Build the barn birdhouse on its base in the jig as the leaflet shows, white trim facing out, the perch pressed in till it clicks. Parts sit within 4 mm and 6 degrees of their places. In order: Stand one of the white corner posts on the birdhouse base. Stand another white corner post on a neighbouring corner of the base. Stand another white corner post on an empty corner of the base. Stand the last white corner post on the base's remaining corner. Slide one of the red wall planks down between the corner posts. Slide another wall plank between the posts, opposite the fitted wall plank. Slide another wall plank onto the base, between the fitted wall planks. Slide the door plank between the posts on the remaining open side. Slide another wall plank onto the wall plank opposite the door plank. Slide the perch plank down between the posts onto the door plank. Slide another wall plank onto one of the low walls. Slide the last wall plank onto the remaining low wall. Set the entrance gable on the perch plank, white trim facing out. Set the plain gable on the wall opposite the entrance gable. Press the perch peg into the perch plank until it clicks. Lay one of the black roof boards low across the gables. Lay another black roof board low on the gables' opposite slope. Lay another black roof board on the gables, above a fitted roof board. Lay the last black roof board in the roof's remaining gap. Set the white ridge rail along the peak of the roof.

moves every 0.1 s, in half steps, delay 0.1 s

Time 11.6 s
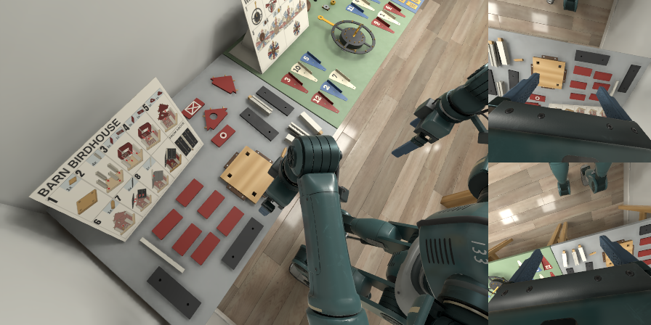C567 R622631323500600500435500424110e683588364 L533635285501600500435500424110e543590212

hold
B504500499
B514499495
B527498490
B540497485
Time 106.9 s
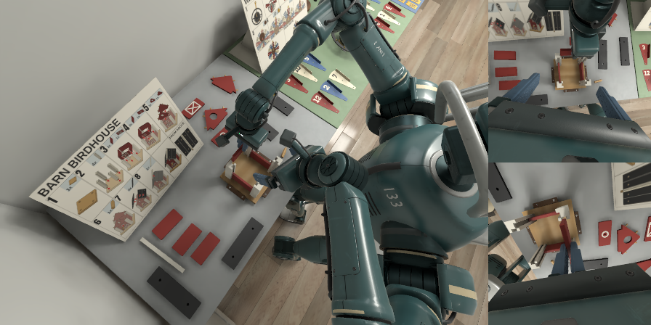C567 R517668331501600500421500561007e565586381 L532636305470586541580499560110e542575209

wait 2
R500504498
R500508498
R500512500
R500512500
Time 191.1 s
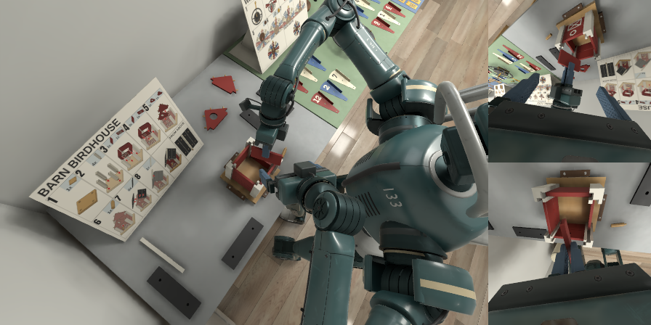C567 R534662323506596473543522587007e572603400 L538632300487578562402500479110e534603193

R506514531530522502500
R506518533526520503500
R506520529522516503500
R505516521516512502500
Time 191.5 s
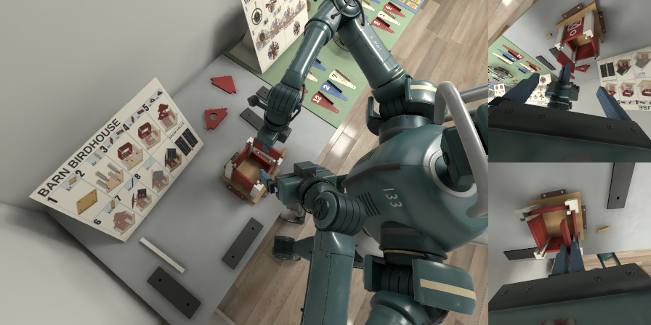C567 R536665330502600493557505582007e572597398 L538632300487578562402500479110e534603193

R502512512510508501500
R501506508
hold
hold
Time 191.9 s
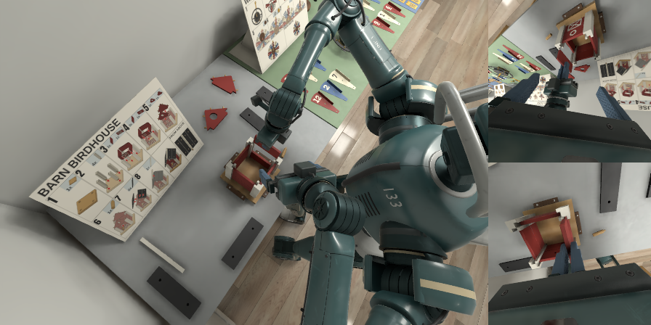C567 R537668332501600499560500580007e572596397 L538632300487578562402500479110e534603193

R500500498500502500500
hold
R500500500500500500500
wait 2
R498504500
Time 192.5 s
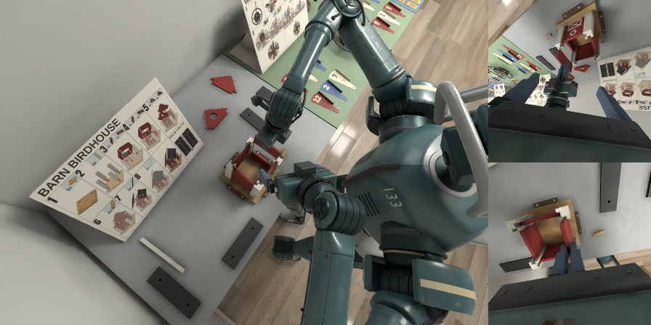C567 R537668332501600499561500579007e572596397 L538632300487578562402500479110e534603193

R498508500
R500510500
R500512500
R500510500
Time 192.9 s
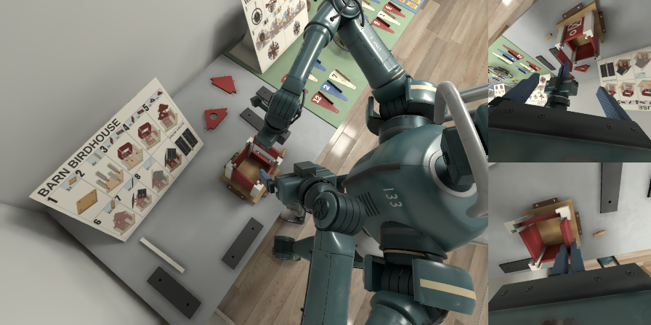C567 R536669332501600499561500579007e571596397 L538632300487578562402500479110e534603193

R500512500
R500524500e494504497
R500538500
R500544498
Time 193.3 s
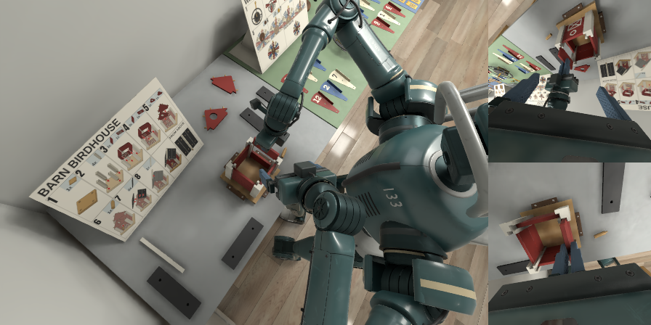C567 R536673332501600499561500579007e570597396 L538632300487578562402500479110e534603193

R500546500
R500538500
R500528500
R500518500
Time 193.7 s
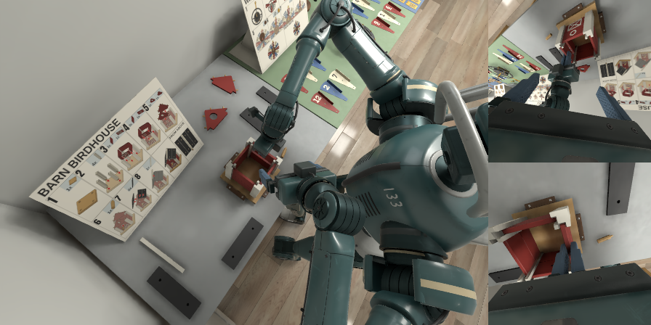C567 R537682332501600499561500579007e568602396 L538632300487578562402500479110e534603193

R500512500
hold
R500502500
hold
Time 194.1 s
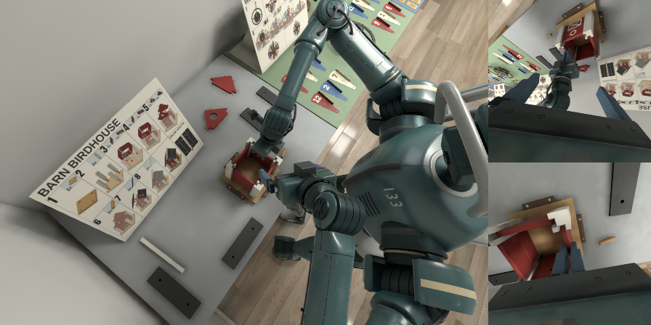C567 R537685332501600499561500579007e567603396 L538632300487578562402500479110e534603193

hold
R500502500500500500513
hold
hold
hold
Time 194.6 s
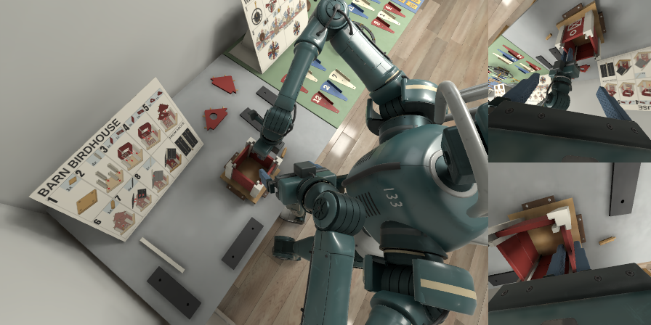C567 R537685332501600499561500579020e567603395 L538632300487578562402500479110e534603193

R500494500
R500486500
R500476500
R500468500
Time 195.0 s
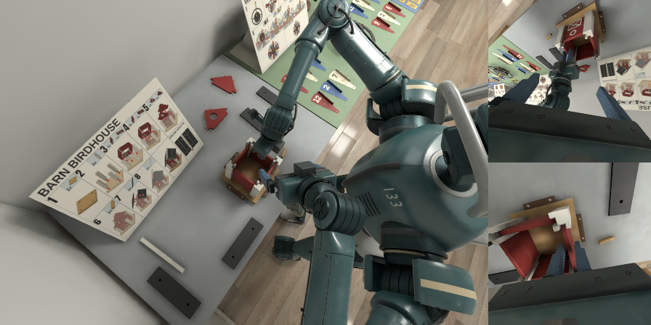C567 R537683332501600499561500579020e567602396 L538632300487578562402500479110e534603193

R500468500
R500474500
R500482500
R500488500
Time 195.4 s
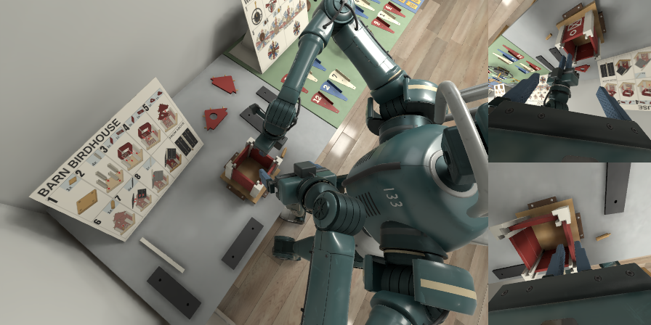C567 R537677332501600499561500579020e569600396 L538632300487578562402500479110e534603193

R500494500
R500498500
hold
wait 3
R488482513500498500540
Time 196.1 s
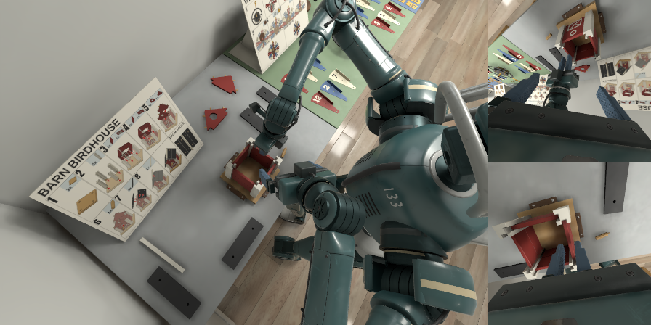C567 R536676332501600499561500579020e570599396 L538632300487578562402500479110e534603193

R472464527498498500540
R456464543498498500540e518492514
R442476557498498500540e514498514
R435496566500500500540
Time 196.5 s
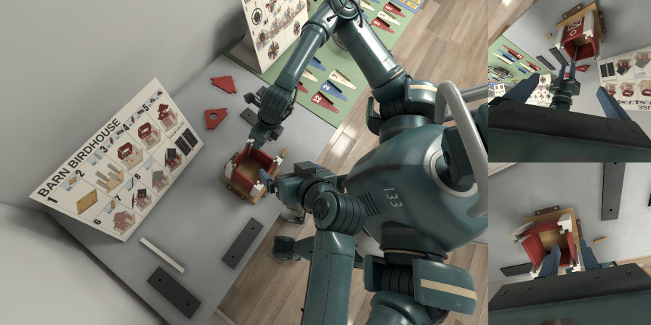C567 R531670338501600498560501580042e572598398 L538632300487578562402500479110e534603193

R437516571500500500540
R439530571502500500540
R441536571502500500539
R445542568
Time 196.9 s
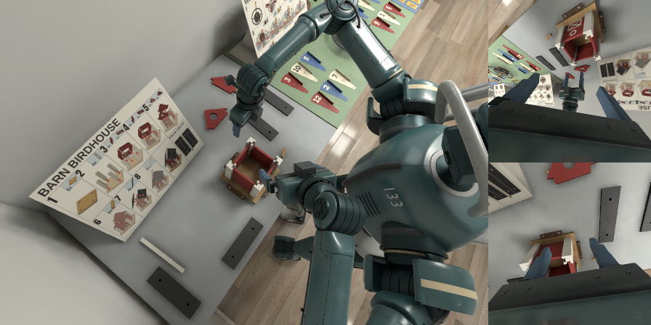C567 R517672353501600498560500580078e573602401 L538632300487578562402500479110e534602193

R448550564502498500500
R450558562
R454560559502498502500
R464552550
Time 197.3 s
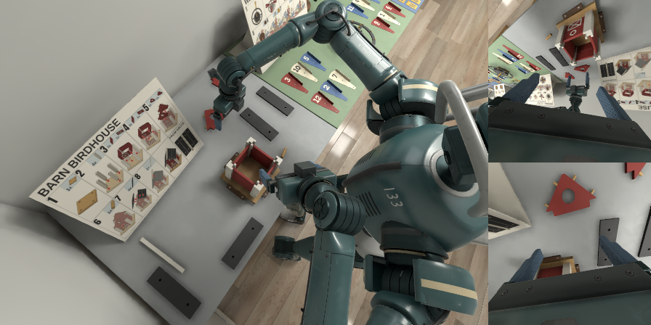C567 R505683368502600499559499581108e569610400 L538632300487578562402500479110e534602193

R473540539502498502500
R483526524
R490516513500498502500
hold
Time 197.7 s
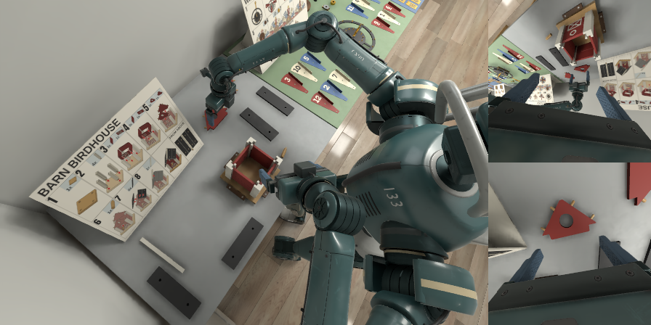C567 R499692377501600500558499582108e567616399 L538632300487578562402500479110e534602193

hold
R500500500
hold
hold
R500510500
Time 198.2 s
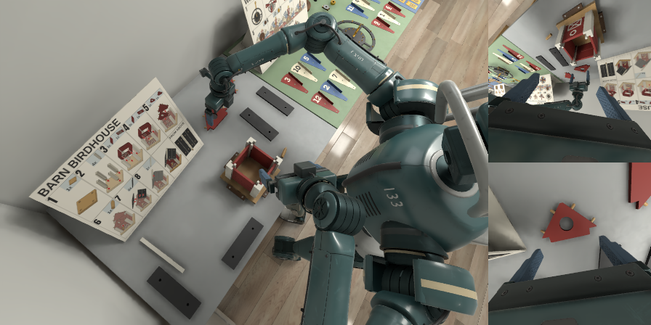C567 R498693377501600500557500582108e567616399 L538632300487578562402500479110e534602193

R500524500
R500538500
R500546500
R500542500
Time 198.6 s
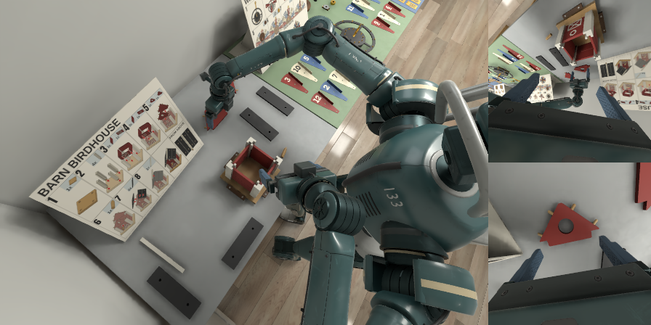C567 R499699377501600500557500582108e566619398 L538632300487578562402500479110e534602193

R500532500
R500522500
R500514500
R500508500
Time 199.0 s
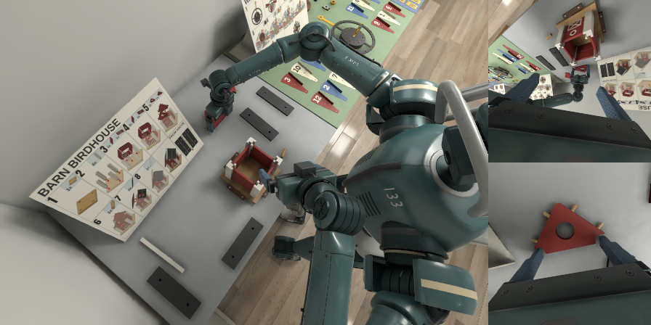C567 R499706377501600500557500582108e565623398 L538632300487578562402500479110e534602193

R500506500
hold
hold
R500500500500500500460
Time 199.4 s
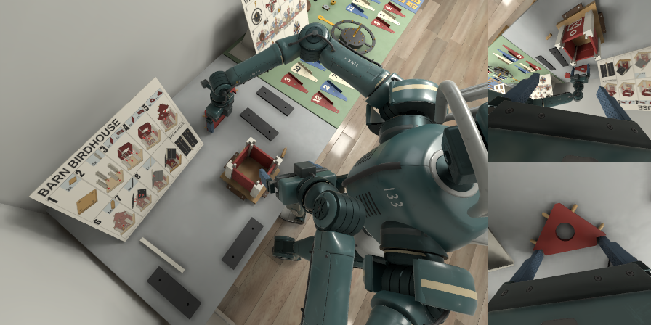C567 R499707377501600500557500582108e565624397 L538632300487578562402500479110e534602193

R500500500500500500460
R500500500500500500460
R500500500500500500460
R500500500500500500490
